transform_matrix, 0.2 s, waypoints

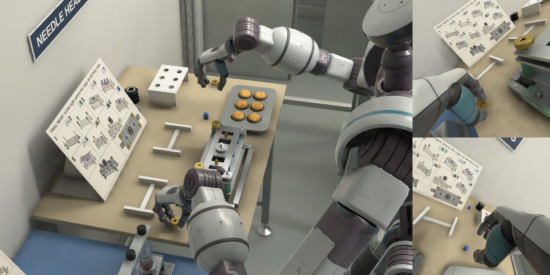R 649 -408 169, 1 -1 -100, 99 -15 1, 39, tips 21 28 153, 33 87 155, 9 88 155. L 579 120 32, 0 0 -100, -99 16 0, 20, tips 21 -38 153, 33 -79 154, 9 -77 154. Base. Camera 41 1201 1349, 28 -72 -64, -94 -35 -3
right matrix: 0.152 0.988 0.011 0.649 0.988 -0.152 -0.014 -0.408 -0.012 0.013 -1.000 0.169; gripper: 0.039; thumb: 0.021 0.028 0.153; index: 0.033 0.087 0.155; middle: 0.009 0.088 0.155
left matrix: -0.157 -0.988 -0.002 0.579 -0.988 0.157 0.004 0.120 -0.003 0.002 -1.000 0.032; gripper: 0.020; thumb: 0.021 -0.038 0.153; index: 0.033 -0.079 0.154; middle: 0.009 -0.077 0.154
base: 0.000 0.000 0.000

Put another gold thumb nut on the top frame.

right matrix: 0.152 0.988 0.012 0.649 0.988 -0.152 -0.014 -0.408 -0.012 0.014 -1.000 0.169; index: 0.033 0.088 0.154; middle: 0.008 0.088 0.154
left matrix: -0.162 -0.987 0.003 0.579 -0.987 0.162 0.006 0.118 -0.007 -0.002 -1.000 0.074; gripper: 0.005; thumb: 0.022 -0.049 0.149; index: 0.032 -0.073 0.153; middle: 0.009 -0.072 0.152
